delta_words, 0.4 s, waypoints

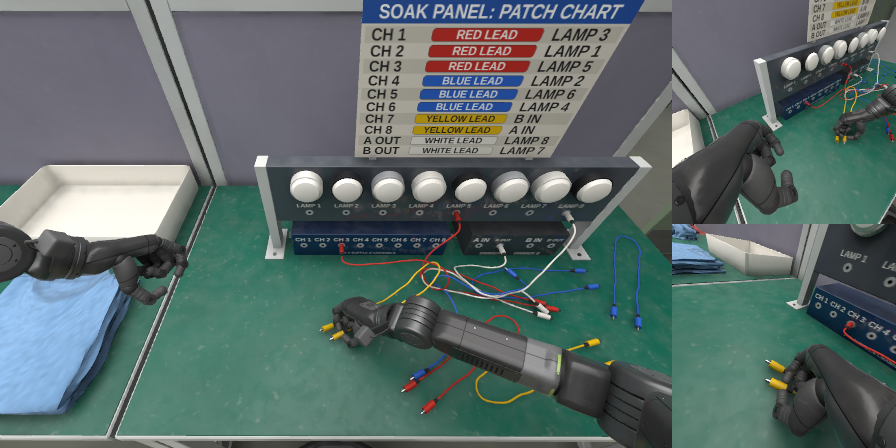R 12 687 296, -37 91 -18, -48 -2 88, 1, tips 17 34 107, 18 58 108, 6 43 74, -10 40 66, -22 39 60. L -274 457 282, 46 86 -21, -32 -6 -95, 13, tips 17 -27 106, 18 -66 108, 6 -43 75, -10 -40 66, -22 -39 60. Base. Head 0 47. Camera 1485, 0 73 68, 100 0 0

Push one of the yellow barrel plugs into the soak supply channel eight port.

R down 6 near 4 tipnear 1 tipright 1 close 1t503521487i504482487m500500497r500500497l501501496 L right 0 open 1t500500500i500500500m500500500r500500500l501500500 B500500500
